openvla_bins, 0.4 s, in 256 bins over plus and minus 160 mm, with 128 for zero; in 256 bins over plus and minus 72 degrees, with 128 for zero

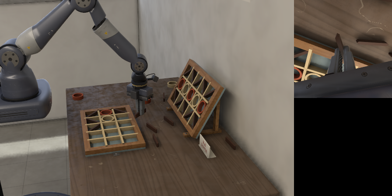R -29 60 1583, 2 91 41, 80 23 -55, 7. Base. Camera 755, -2 -91 -41

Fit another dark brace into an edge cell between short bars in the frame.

96 157 69 128 123 126 0 128 128 128
